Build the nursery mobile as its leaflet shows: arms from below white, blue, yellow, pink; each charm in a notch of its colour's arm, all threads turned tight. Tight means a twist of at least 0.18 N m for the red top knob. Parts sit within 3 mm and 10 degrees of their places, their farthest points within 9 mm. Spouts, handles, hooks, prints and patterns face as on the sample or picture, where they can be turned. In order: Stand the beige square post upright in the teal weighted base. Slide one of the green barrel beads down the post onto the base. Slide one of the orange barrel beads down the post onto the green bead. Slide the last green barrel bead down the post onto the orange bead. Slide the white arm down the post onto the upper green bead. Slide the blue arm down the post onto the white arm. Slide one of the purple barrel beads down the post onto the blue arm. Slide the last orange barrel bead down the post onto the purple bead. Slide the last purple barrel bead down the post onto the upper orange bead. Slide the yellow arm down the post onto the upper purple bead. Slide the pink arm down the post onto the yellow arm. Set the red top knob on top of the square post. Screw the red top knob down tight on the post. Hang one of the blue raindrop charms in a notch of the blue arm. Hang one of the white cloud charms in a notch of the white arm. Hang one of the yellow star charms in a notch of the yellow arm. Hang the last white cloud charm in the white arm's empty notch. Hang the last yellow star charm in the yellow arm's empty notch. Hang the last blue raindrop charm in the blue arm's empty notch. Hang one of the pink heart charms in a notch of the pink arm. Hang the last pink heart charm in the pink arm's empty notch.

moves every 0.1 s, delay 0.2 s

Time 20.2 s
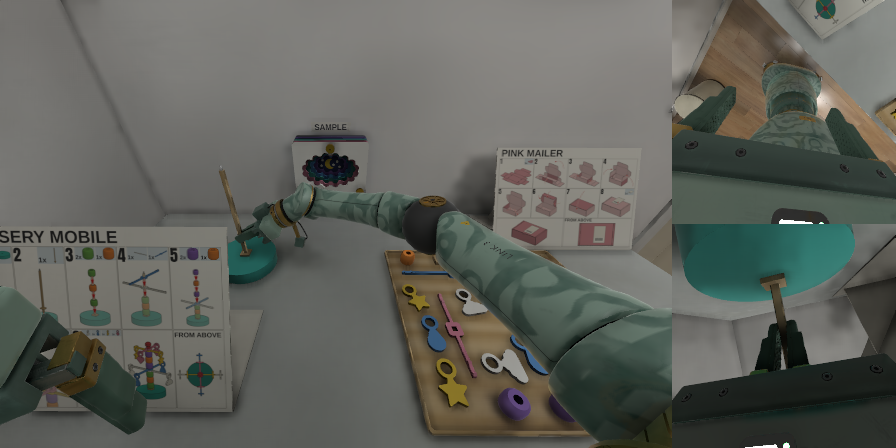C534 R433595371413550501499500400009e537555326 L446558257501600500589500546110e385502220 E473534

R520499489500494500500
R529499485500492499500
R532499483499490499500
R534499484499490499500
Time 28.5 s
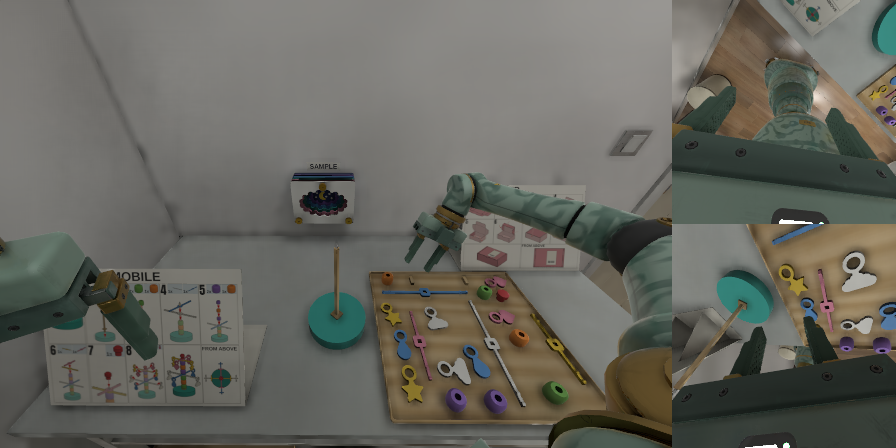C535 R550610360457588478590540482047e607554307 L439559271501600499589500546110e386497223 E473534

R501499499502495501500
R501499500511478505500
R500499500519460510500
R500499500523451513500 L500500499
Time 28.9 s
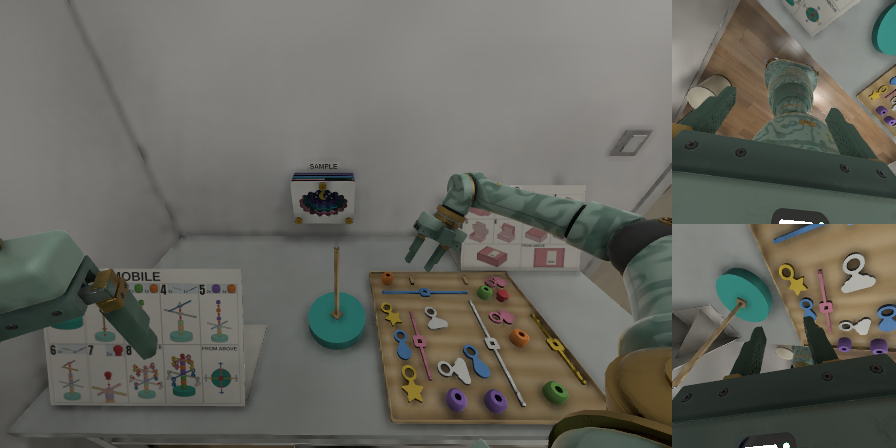C534 R550610359457588478590543496047e607554307 L439559271501600499589500546110e386497223 E473534

R502500500522454512500
R510503501517473507500
R520508502513491504500
R531512503512500503500
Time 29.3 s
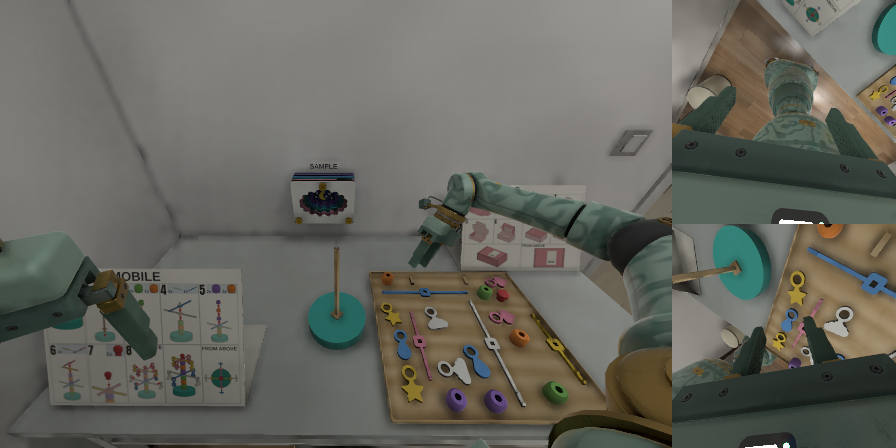C534 R550610360457588478568547556047e607554307 L439559271501600499589500546110e386497223 E473534

R539515504514503503500
R545517505516503503500
R547518505518503503500
R548519506518503504500
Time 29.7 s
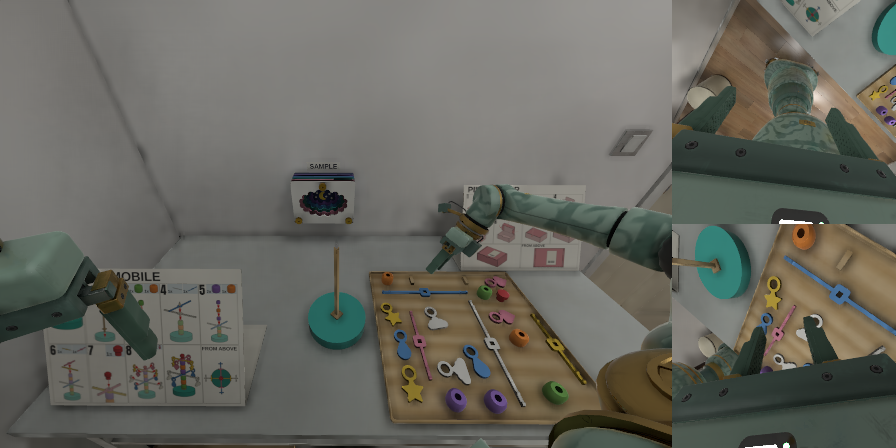C534 R567617362453588498566536566047e616548296 L439559271501600499589500546110e386497223 E473534

R548518506518503504500
R549518506518503504500
R549518506518504503500
R549518506518504503500
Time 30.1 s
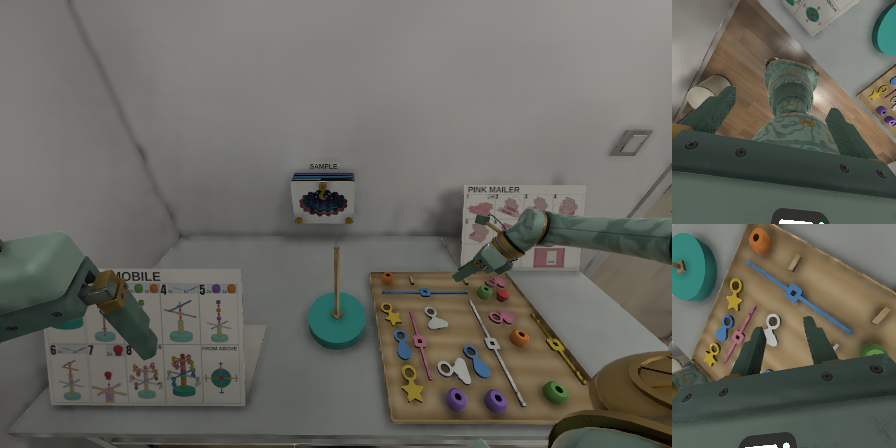C534 R587625364449583523567522571047e621543289 L439559271501600499589500546110e386497223 E473534

R547517505518503504500
R543515505516503503500
R537512505514503502500
R527508504511502502500
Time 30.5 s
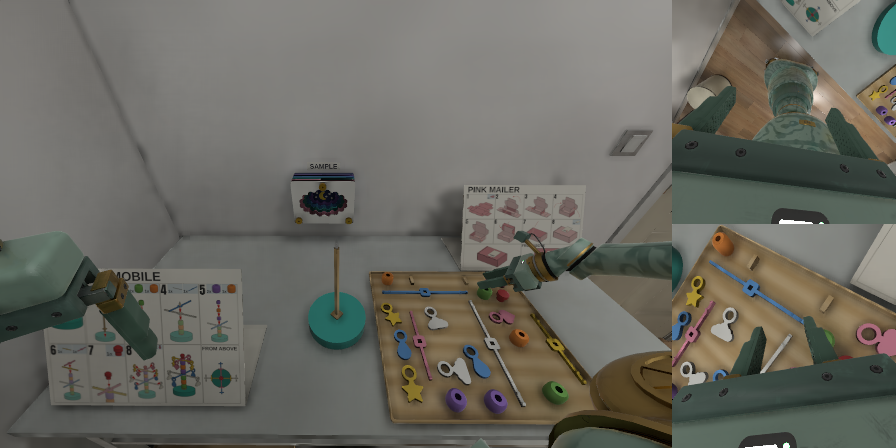C534 R605632366447573543570509571047e622544288 L439559271501600500589500546110e386497223 E473534

R518505503508501501500
R508502502
R502500501502500500500
hold
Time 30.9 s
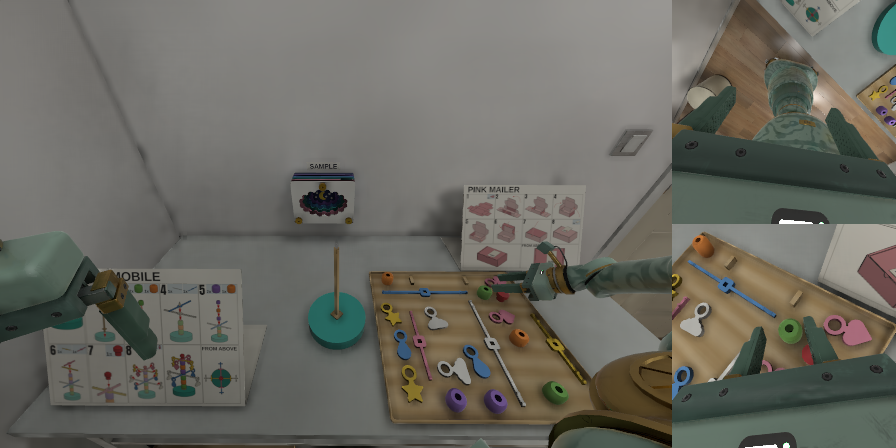C534 R616636367447566554571501570047e620549290 L439559271501600499589500546110e386497223 E473534

hold
R496508503
R493517507
R491524509
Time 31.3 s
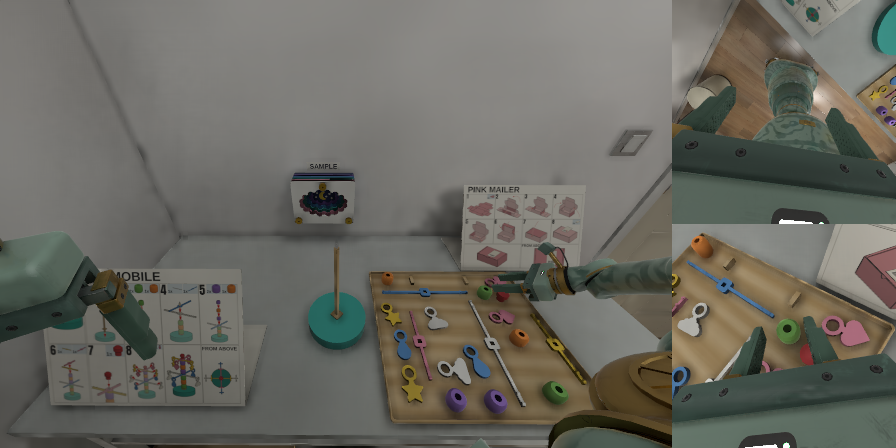C534 R615637368447565554571500570047e619551292 L439559271501600500589500546110e386497223 E473534

R492524508500501500500
R494520505
R497515502
R499508501
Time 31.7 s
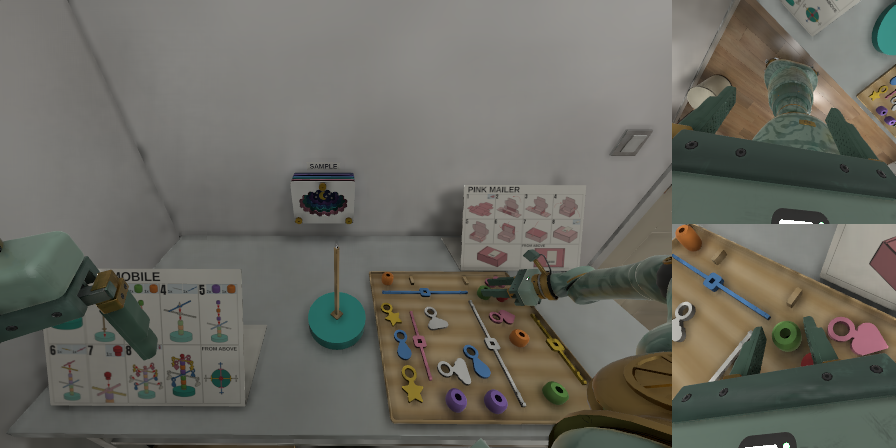C534 R612646371447565554572500570047e615559297 L439559271501600499589500546110e386497223 E473534

hold
R500499500
R500499499500500500460
R500499500500500500460
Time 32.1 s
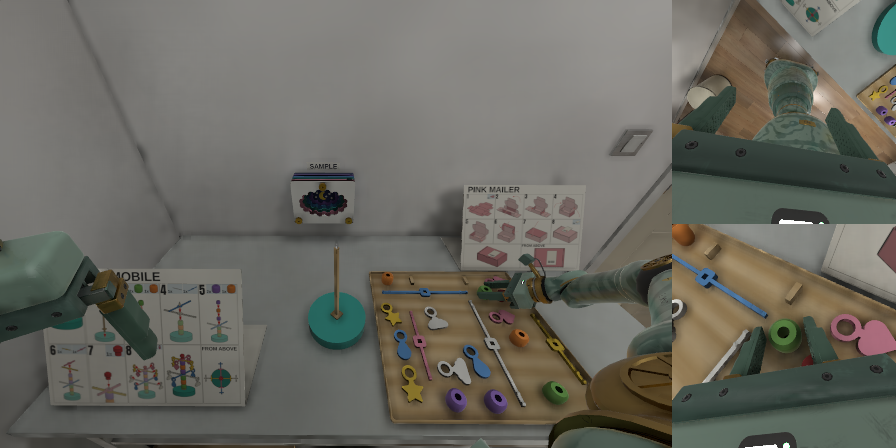C534 R612649372447565554572500570047e613562298 L439559271501600499589500546110e386497223 E473534

R500499500500500500490
R500499500500500500490
R500499499500500500490
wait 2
R500500500
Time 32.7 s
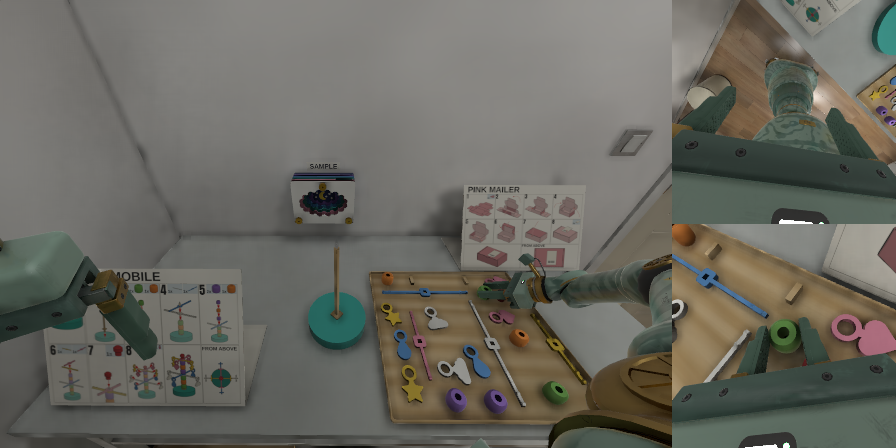C534 R612648371447565554572500570036e613561298 L439559271501600499589500546110e386497223 E473534

hold
hold
hold
R500488500
R498476499
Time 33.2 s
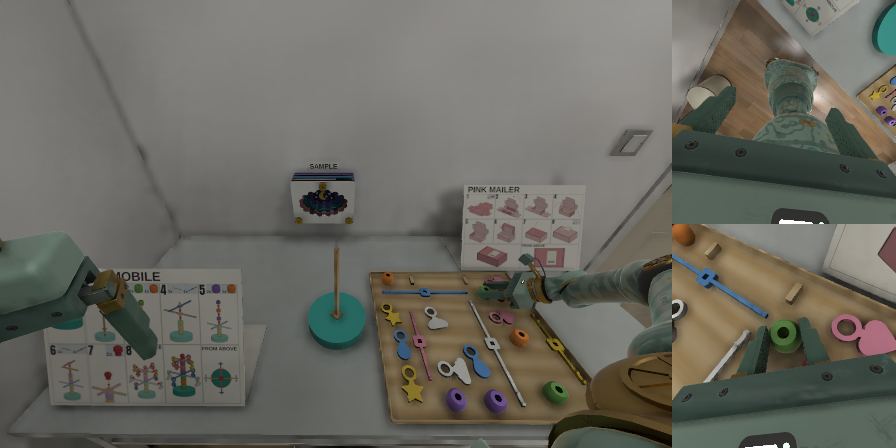C534 R612649372447565554572501570036e613562298 L439559271501600499589500546110e386497223 E473534

R488467497500498500500
R476465495500495501500
R463467494500492501500
R454471492500490500500
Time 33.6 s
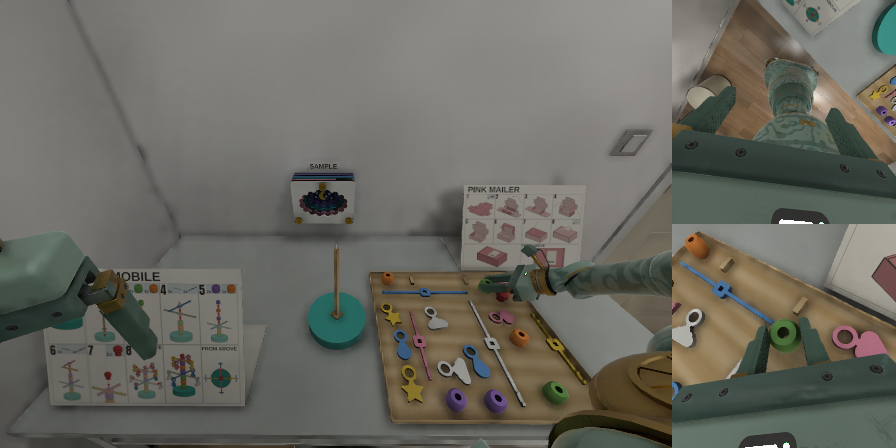C534 R607637371446565553570500571036e619550292 L439559271501600499589500546110e386497223 E473534

R449472491500490500500
R449472491500490501500e506489489
R449473491500490501500e504493491
R450473491500490500500
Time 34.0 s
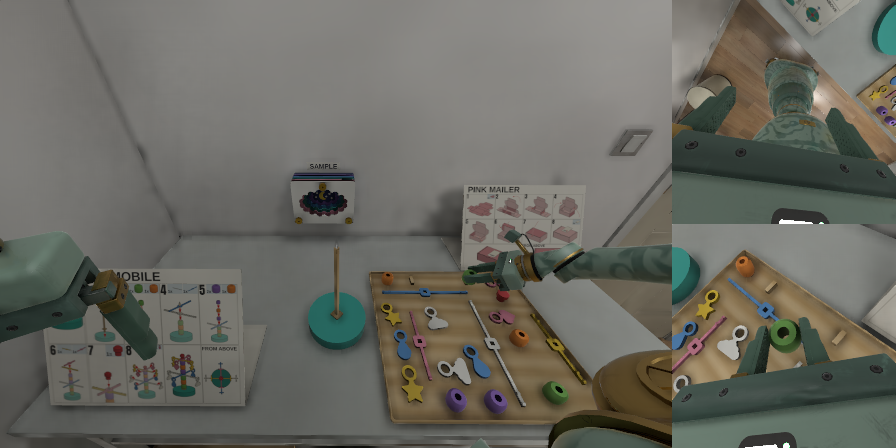C534 R587624367439565545560500580036e623543286 L439559271501600499589500546110e386497223 E473534

R450473491499489500500
R450473491499489500500
R450473491500490501500
R450473492500490501500
